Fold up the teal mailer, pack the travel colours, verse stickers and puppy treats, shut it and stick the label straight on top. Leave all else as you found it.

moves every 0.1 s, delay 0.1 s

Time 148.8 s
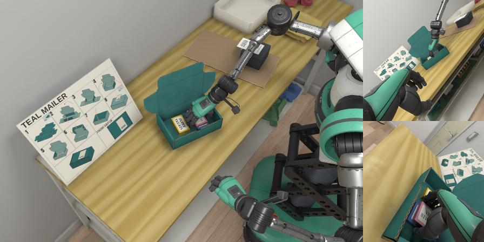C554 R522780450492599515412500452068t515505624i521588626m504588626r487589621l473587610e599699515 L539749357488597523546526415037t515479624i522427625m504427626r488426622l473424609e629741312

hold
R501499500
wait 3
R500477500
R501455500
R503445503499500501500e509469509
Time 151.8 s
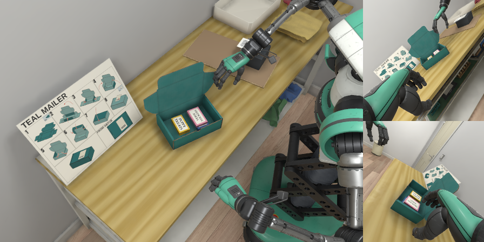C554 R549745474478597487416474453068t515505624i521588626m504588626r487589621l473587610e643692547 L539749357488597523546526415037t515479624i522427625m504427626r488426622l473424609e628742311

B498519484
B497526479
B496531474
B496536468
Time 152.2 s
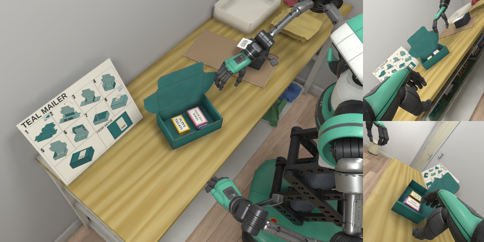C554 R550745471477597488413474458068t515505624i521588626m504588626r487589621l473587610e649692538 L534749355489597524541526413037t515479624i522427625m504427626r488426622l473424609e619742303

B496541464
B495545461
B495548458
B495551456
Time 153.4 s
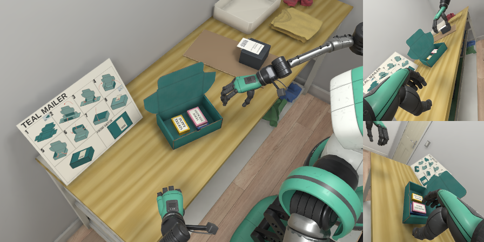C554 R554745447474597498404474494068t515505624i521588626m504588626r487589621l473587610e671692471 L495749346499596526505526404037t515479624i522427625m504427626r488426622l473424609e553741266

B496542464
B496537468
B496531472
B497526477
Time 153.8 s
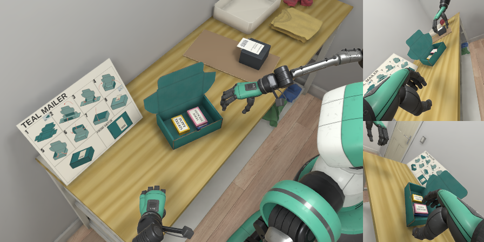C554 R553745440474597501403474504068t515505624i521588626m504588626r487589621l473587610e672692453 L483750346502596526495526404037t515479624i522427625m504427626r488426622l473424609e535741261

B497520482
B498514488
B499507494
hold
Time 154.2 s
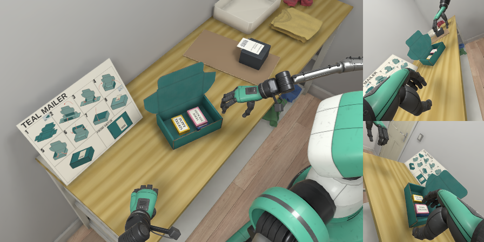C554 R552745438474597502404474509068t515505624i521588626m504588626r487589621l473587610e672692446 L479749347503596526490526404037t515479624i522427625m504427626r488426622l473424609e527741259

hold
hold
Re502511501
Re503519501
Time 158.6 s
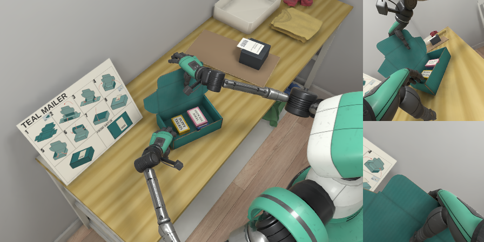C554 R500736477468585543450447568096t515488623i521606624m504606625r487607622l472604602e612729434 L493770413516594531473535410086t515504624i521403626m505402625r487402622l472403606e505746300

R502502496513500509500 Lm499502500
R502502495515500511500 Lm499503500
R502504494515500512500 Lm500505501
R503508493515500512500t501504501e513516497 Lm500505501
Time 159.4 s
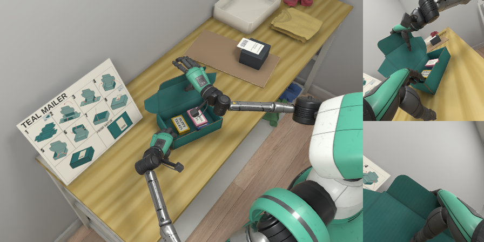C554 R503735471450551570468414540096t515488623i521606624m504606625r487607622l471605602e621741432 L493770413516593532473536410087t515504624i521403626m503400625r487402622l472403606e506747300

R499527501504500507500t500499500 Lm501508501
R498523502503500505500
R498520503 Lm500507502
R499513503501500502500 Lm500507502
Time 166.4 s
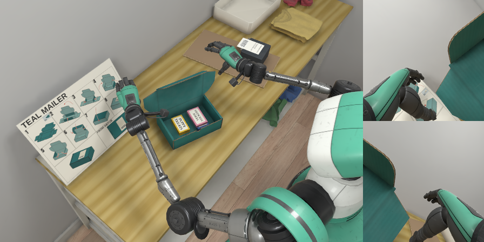C554 R538741502456574551452433556096t515489623i521605624m504606625r487607622l472604602e654730445 L456740456481575564521567429085t515504624i521403626m504403625r487402622l472403606e506741335

R487500498t500507501m500494500r500495500 L510500509
R487500498m500494500r500495500 L510500508
R489499497r500495500l500496502 L509499506
R492499496 L509500505
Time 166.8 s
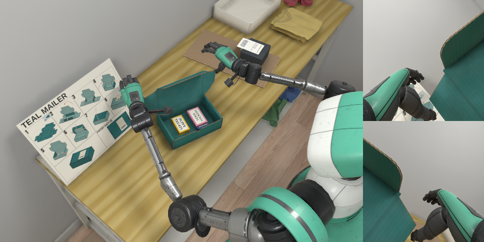C554 R532741501456574551452433556086t515497625i521597625m504598625r487600622l472601604e649731444 L460739459481574564521567429085t515504624i521403626m504403625r487402622l472403606e507742337

R493499495 L508500504
R494500495 L508500503
R498499490 L509499497
R501499485e505499500 L511499492
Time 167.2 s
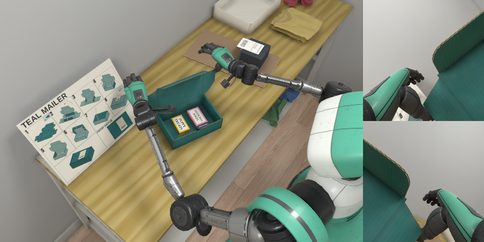C554 R530741500456574551452433556085t512497624i521597625m504597625r487597622l472598606e647731444 L463740460481574564521567428086t510504624i521403626m504403625r487402622l472403606e508743337

R502499482500499500500t505500500 L513499489t507499501
R501499481 L514499489t509498501
R500500479499499500500t508501500 L515500491500501499500t511498501
R499500479t509502501 L516499492500502499500t513497501
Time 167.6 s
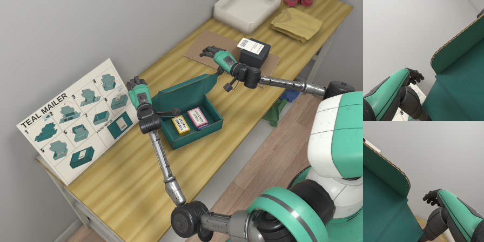C554 R532740494455574550450433555086t509496623i521597625m504597625r487597622l472598606e651731444 L467740455481574564520567428087t507505623i521403626m504403625r487402622l472403606e509746331

R498501481500499500500t510502501 L517499492t514497501
R498501482500499500500 L516500493500501499500t512497501
R497501484499497501500t505501501 L515500496501503498500
R494501484498495502500 L515501497501506498500
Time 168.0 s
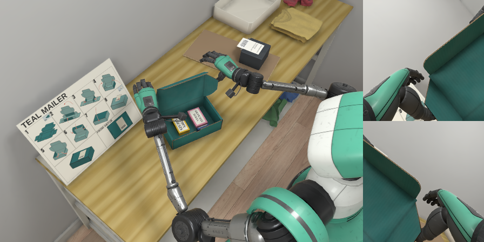C554 R532740486454574549449433554085t518497624i521597625m504597625r487597622l472598606e652732444 L474740452484575565518567428085t519503624i521403626m504403625r487402622l472403606e510749327

R493502485498494502500 L516501497501507497500t503499501
R494502484498494502500t501500500 L515502497500506497500t501499501
R495503485498494501500t500501500 L515502497500506497500t500499500
R495503486499494501500t499500500 L515502498500506498500t499500500
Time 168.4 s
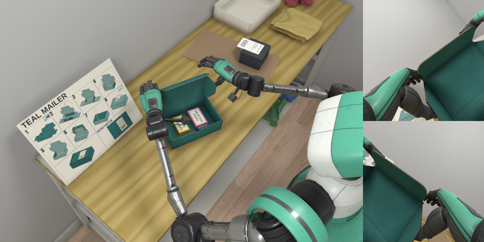C554 R529741479448574542446433551084t517497625i521597625m504597625r487597622l472598606e653733443 L481740451493574566513567427084t519502625i521403626m504403625r487402622l472403606e509749324

R496502491 L509502499
R498501496499499501500 Lt501500500
Rt504499500 Lt501499500
hold
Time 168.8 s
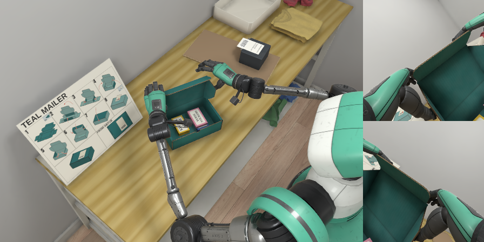C554 R528742476445574539444433549084t513498625i521597625m504597625r487597622l472598606e653733443 L484741450496575567511567426085t516503625i521403626m504403625r487402622l472403606e509749324

Rt505499500
Lt501499500
Rt504502500i500496500m500497500r500497500l500501500 L500500499t500497500i500502500m500503500r500502500l500499500
R501501497499499500500t502507500i500490500m500491500r500492500l501496502 L502500498500502499500t500492500i500508500m500509500r500508500l500503502
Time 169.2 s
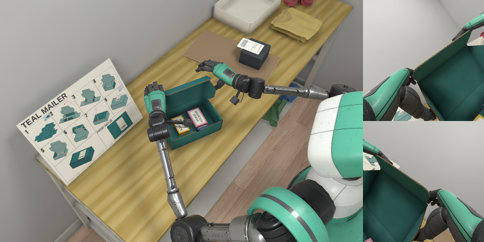C554 R528742476445574539444433549084t513498624i521596625m504597625r487597622l472598606e653733443 L484741450496575566511566426085t515503624i521404626m504403625r487402622l472403606e509749323

R502502494499497501500t502511500i500487500m500488500r500488500l501492503 L503501496500504498500t500488500i500511500m500512500r500511500l501508503
R502503493499497501500t502511500i500487500m500488500r500488500l501489503 L503502496500505498500t501488500i500511500m500512500r500511500l501510503
R502502494498497501500t503511500i500494500m500494500r500490500l500490502 L503502496500505498500t502488500i500511500m500510500r500511500l500509502
R502502493498497501500t503504500i500495500m500495500r500495500l500493501 L503502496499505498500t503490500i500498500m500505500r500505500l500507501
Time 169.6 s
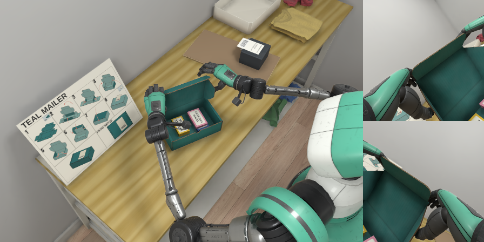C554 R528743474443575535442434548060t512508624i521581625m504583625r487583622l473588609e656733443 L485742449502575566508566425062t512494624i521416626m504417625r488415622l473412609e507748322

R502502493498496500500t503504500m500496500r500497500l500495500 L503503495499505498500t503496500m500503500r500504500l500505500
R502502493498496500500t504504500 L504503495500505498500t503496500l500504500
R502502493498497501500t504505500l500498500e506496502 L504502495500505498500t502496500
R503502493498497501500t504504500i500498500e506496501 L504502496499505499500t503486499i500508500m500503499r500502500
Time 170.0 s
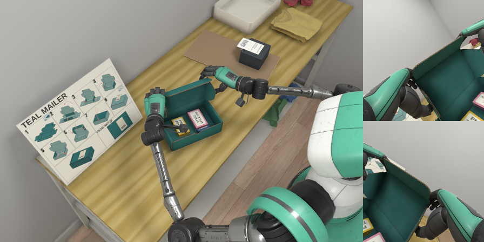C554 R529744471441575530440435546052t512511624i521578625m504579625r487579622l473581609e658732443 L487743447509575565504565424057t513489624i521412626m504421625r488420622l473419609e507748321

R502501493498497500500t504509500i500495500m500497500 L503502496499505499500t504472495i500516499m500507498l500501500
R502501493498496500500t504515499i500493500m500496500 L503502496499505498500t505464491i500520498m500509498
R502502493498496501500t503502500i500502500m500501500 L504504495499505498500t504477494i500513499m500505499
R503504492498496500500t504499500m500502500 L506506493498506498500t502490498i500511499m500508500r500504500l500505500
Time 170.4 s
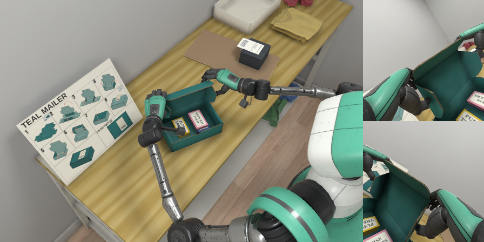C554 R530746468440576525438436544041t512518624i521573625m504576625r487579622l473581609e661731443 L488744445515576563499564423022t514464620i520425624m504429623r488422622l473420609e506747321

R503506489497496499500t505497501 L507509491497506498500t500503502i500506500m500506501r500510500l500510500
R504507488496495498500 L507509490497505498500t500507503i500504500r500511500l500511500
R504509488496495498500t506499501 L508510490497505499500t500507503m500502501r500509500l500508500
R504510489496496498500 L507511491496505499500i501502500r500505500l500505500
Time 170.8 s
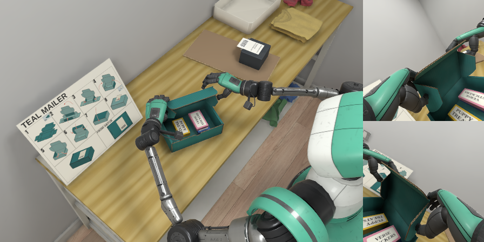C554 R532748464440578517433439543048t513515624i521578625m504578625r487579622l473581609e663729443 L491747441522578559495561421020t514467622i520429625m504435624r488432622l473430609e506747318

R503511490497496498500t506500500 L506512491496504499500t501502501i501501500
R503511491497496499500 L505513492497503499500t502502500i500499500
R504512491497497499500 L505513492498503499500t502502500r500501500
R504513492498498499500t505500500 L504514492498503499500
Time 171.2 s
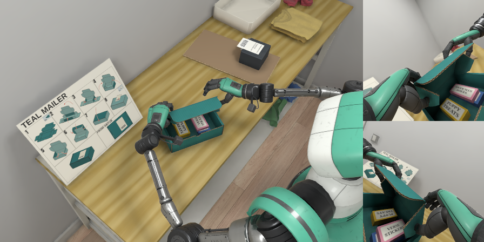C554 R534753459441580510430442541048t515515624i521578625m504578625r487579622l473581609e665729443 L493752437526580554491558419025t513472623i521428625m504435625r488436622l473434609e507748316

R503512493498498499500t504500500 L504514493498503499500t502501501
R502508495t504501500 L502509496t502501501m500501500
Rt503501500 Lm500501500
hold
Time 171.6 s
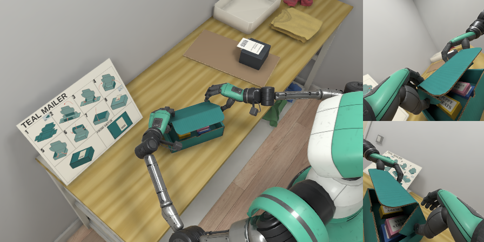C554 R535757457441581507428444541048t516515624i521578625m504578625r487579622l473581609e666730442 L494756434529581552489556418029t513475624i521428625m504434625r488436622l473434609e507749315

Rt502501500 L501502500
R499500500
R499500501500499500500 B500502498
R498499501t501501500 L500502499499499500500i500499500 B499505495
R497499501500499500500 L499501499499498500500 B498508492
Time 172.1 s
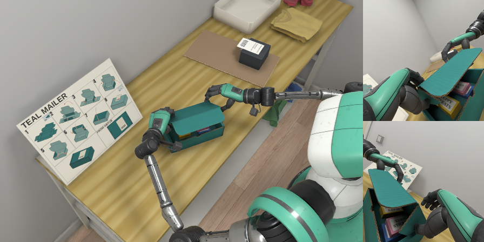C554 R535757457441581507428444540049t517515624i521578625m504578625r487579622l473581609e666729442 L494756435529581551489556418029t513475624i521428625m504434625r488436622l473434609e506749315

R496500501500498500500t500502500 L499501498500497499500 B498510489
R496500502500497500500 L498501498500497500500 B498512487
R495500503500497500500 L498501498500497500500e497498494 B498513486
R495500503500497500500 L498501498499497500500 B497514485
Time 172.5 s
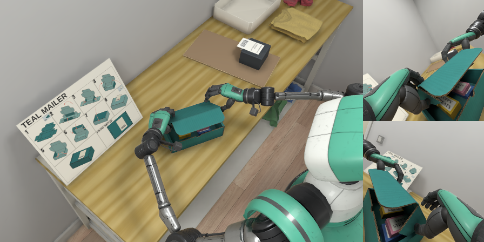C554 R535758457442581507427444540048t516515624i521578625m504578625r487579622l473581609e665727437 L494756434529581551489556418030t513475624i521427625m504433625r488436622l473434609e502749313

R495500502500497500500 L498501498500497500500 B497514485
R495499502500498501500t501503500 L498501498500497500500 B497513485
R496500502500498501500 L499501498500497500500 B498511487
R497500502500498500500 L499501499500497500500 B498510489
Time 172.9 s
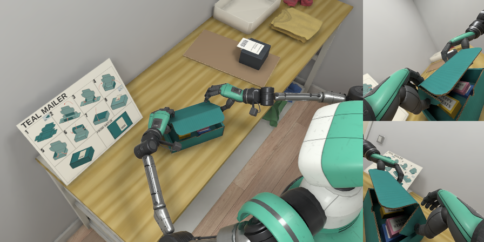C554 R535757457441581507428444540048t515515624i521578625m504578625r487579622l473581609e665725432 L494756434529581551489556418030t513475624i521427625m504433626r488436622l473434609e497749311

R498500502 B499507492
R498500501500499500500 B499504495
R499500501
hold
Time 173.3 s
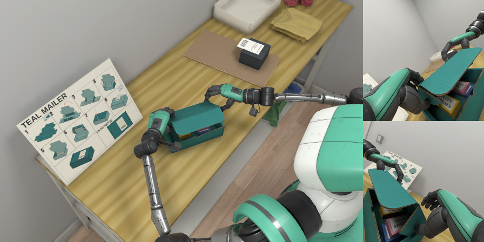C554 R535757457442581507427444540048t515515624i521578625m504578625r487579622l473581609e664724430 L494756434529581551489556418030t513475624i521427625m504433626r488436622l473434609e495749311

hold
hold
Ri500502500m500502500r500501500l500501500 L500500500t502499500
Rt502499500i500504500m500504500r500504500l500504500 Lt501500500m500501500
Rt502498500 Lt500501500m500500499
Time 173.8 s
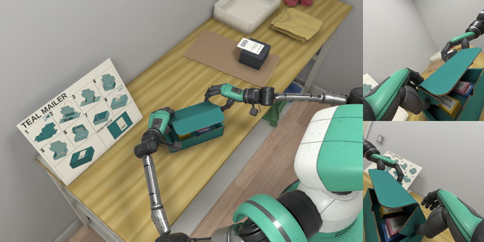C554 R535757457442581507427444540050t515515624i521580625m504580625r487581622l473582609e664724430 L494756434529581551489556418030t513475624i521427625m504433626r488436622l473434609e495749311

Li500499500m500499500r500499500l500499500
Rt502498501 Lt500502500i500498500m500498500r500498500l500498500
Rt501498501 Lt501502500i500497500m500497500r500497500l500497500
Rt501498500 Lt501504500i500495500m500496500r500495500l500495500
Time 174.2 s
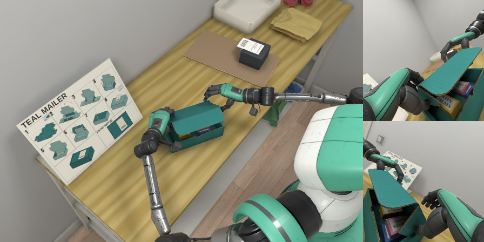C554 R535757457441581507427444540055t515512625i521582625m504582625r487583622l473585609e664724430 L494756434529581551489556418035t512478624i521425625m504430625r488434622l473432609e495749311

Lt502511500i500490500m500487500r500489500l500485500
Rt501499500 Lt503514500i500490501m500485500r500484500l500487500
Lt504513499i500494500m500487499r500488500l500491499
Lm500497500l500496499
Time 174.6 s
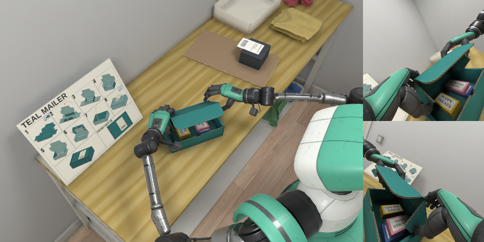C554 R535757457441581507428444540056t515511625i521582625m504582625r487583622l473585609e664724430 L494756434529581551489556418062t514491624i521414626m504415625r488419622l473418609e495749311

Lm500500501
Rt501500500 Lt500498500i500501500m500500501l499500500
Lt500487501i500506501m500501500r500502500l500502500
Lt501477499i500511500m500505499
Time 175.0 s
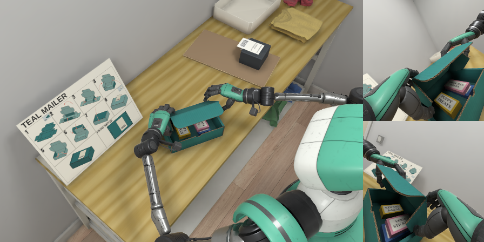C554 R535757457441581507427444540056t515511625i521582625m504582625r487583622l473585609e664724430 L494756434529581551489556418063t515492624i521414625m504415626r488418622l473417609e495749311

Lt501473497i500515499m500506499
Lt501485498i500511499m500504499
Lt501495500i500512499m500506500r500505500l500504500
Rt500501499 Lt500501501i500509499r500508500l500508500
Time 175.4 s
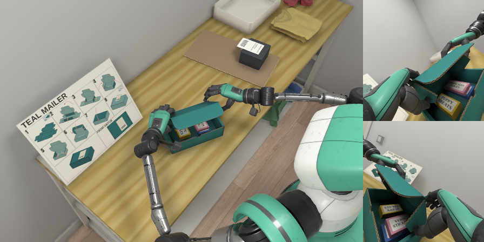C554 R535758457441581507428444540056t516511625i521582625m504582625r487583622l473585609e664724430 L494756434529581551489556418037t516473623i521421625m504421625r488421622l473419609e495749311

Lt500503500i500508499r500508500l500508500
Rt499500500 Lt500503500i500505499
Lt500503500i500504500m500499500
Lt501503501i500503500
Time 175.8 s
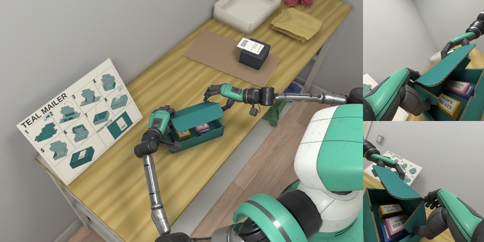C554 R535757457441581507428444540056t515511624i521582625m504582625r487583622l473585609e664724430 L494756434529581551489556418039t515478623i521422625m504425625r488428622l473426609e495749311

L495499497
L488497495t502502501
L484495494t501501500i499502500
L484494494
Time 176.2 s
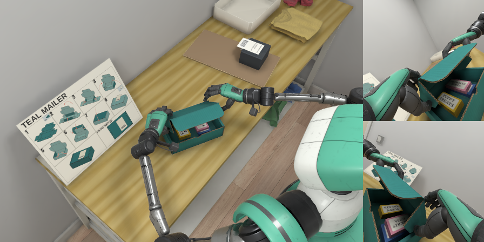C554 R535758457441581507428444540056t515511625i521582625m504582625r487583622l473585609e664724430 L490755433529581551489556418043t516481624i521423625m504424625r488429622l473426609e495748310

L488479499i500502500
L493459508t499505500i500498500m500497500r500492500l499492500
L503455518496502503500t499508500i501494500m500494500r500489500l500491500
Rt500501500 L513465525490504506500i500494500
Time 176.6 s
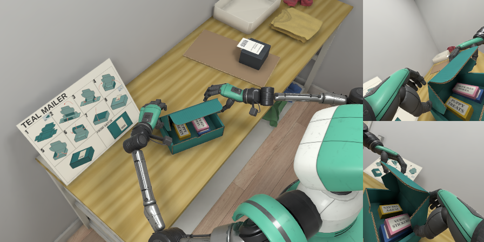C554 R535757457441581507428444540056t515511625i521582625m504582625r487583622l473585609e664724430 L487742436528582549487554417049t515485624i521421625m504421625r488422622l473420609e491742316

L525483531484507511500t500504500l500496500
L536502536478509515500l500497500
L542513538475510517500
Rt502501500 L545516539474511518500
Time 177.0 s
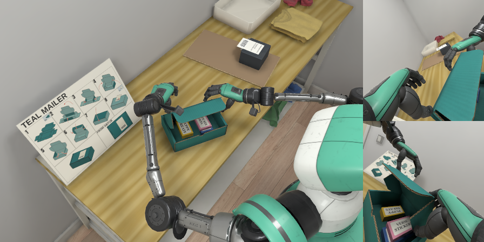C554 R535758457442581507427444540057t513510624i521582625m504582625r487583622l473585609e664724430 L499741449514597518468522408060t511493624i521418625m504418625r488418622l473415609e492728340

L543521528478510516500t506495500
Rt503502500 L538528513483507512500t507493501
Rt502503500 L528529501490504506500t513487501
R496498497 L518523496t519481502
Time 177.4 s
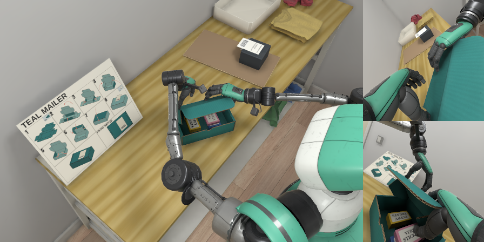C554 R536758457440580507428443540058t516510624i520584625m504582625r487583622l473585609e665724429 L512750454494599490457489411070t500503622i521418625m504418625r488418622l473415609e503719357

R503496500t501503500 L511515497501500499500t523477501
R514493505 L509509500t525474501
R530490506499501497500i501496501 Lt524472499
R544488502499503496500t500502500 Lt518474498
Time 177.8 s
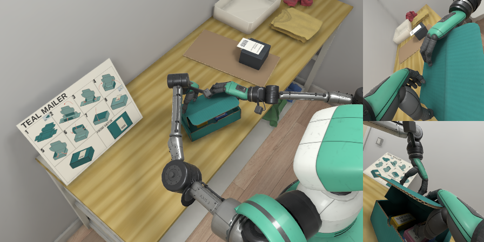C554 R543755459440580507428443540057t516511624i521584625m504583625r487583622l473585609e672720429 L514752453494599490456489411057t518490624i521418625m504418625r488418622l473415609e502721356

R540490484497509492500i500496500 L504504500501499498500t511481497
R526493460494516487500i500498500e519498490 Lt504493499
R513495446494521484500i500499500e499504499 Lt499500500
R507496442494523483500t497503500e479509509 Lt494507502
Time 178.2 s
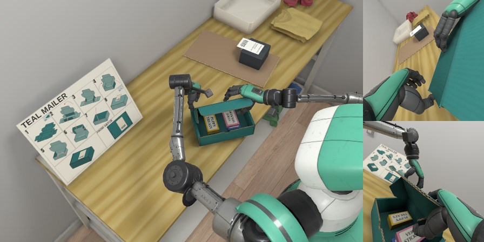C554 R556752446454588512432456558060t518510624i521587626m504582625r487583622l473585609e680718425 L515753454495599491457490411040t528472622i521418625m504418625r488418622l473415609e503722356

R505498442494523483500i500497500r500497500l500497500 Lt489514502
R505500443493522482500t497508500i500492500m500498500r500496500l500496500 Lt490513502
R495500447494519484500t500514499i500486500m500496500 Lt493509501
R480500452495516487500t502517498i500486500m500496500e411515510
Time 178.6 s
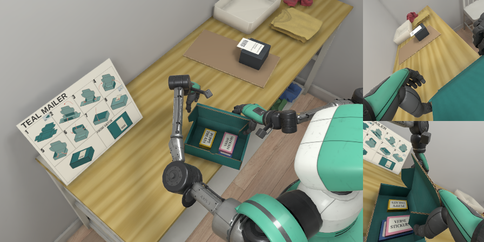C554 R557752422478596514448476582054t516515625i521587625m504580625r487580622l473581609e658726431 L515754454495599491457490410054t517487624i521418625m504418625r488418622l473415609e502722356

R465501461497510491500t501510499i500491500
R452503472t500504500i500491500m500498500r500497500l500498500
R445505478499500497500t498501500i501492500m500499500
R444506481t498500500i503493500m500501500e443499485
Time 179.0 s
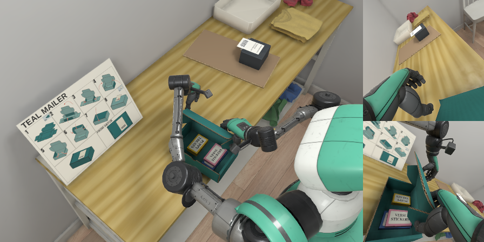C554 R539752409487598515455481587049t517519624i518588625m504577625r487577622l473579609e626730428 L515753453495600491457490410055t515488625i521418625m504418625r488418622l473415609e502722356

R459505486t498500500i503493500
R481504493t499499500
Rt499499500i501494501
Rt500499500
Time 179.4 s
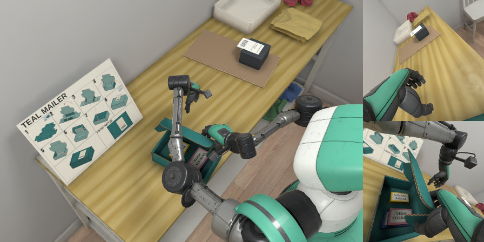C554 R529753405487598514454482587053t515516624i520588625m504579625r487577622l473579609e616729425 L514754453496600491457490410055t515488625i521418625m504418625r488418622l473415609e502722356

Ri500496500
Rm500501500
hold
L499500500
L499499499
Rt501500500 L499499499
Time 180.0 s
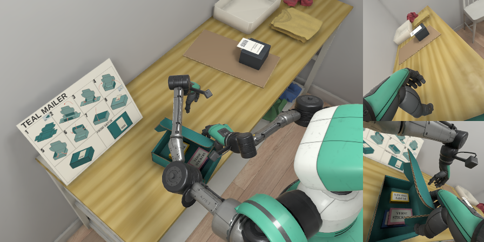C554 R529753405487598513454482587054t515514624i520588625m504579625r487577622l473579609e616729425 L515754454496600491457490410055t515488625i521418625m504418625r488418622l473415609e502722356

hold
hold
Rt500501500
hold
